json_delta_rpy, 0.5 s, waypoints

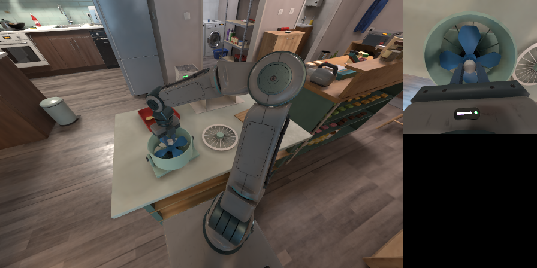R 434 100 124, 1 0 -100, 37 -93 0, 29. Base. Head -22 46. Camera -2 120 599, 64 -26 -72, -38 -93 0

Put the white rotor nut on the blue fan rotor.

{"arm": {"position": {"x": -0.1, "y": -0.1, "z": -6.0}, "rotation": {"roll": 0.0, "pitch": 0.0, "yaw": -5.7}, "grip": 0.00}}
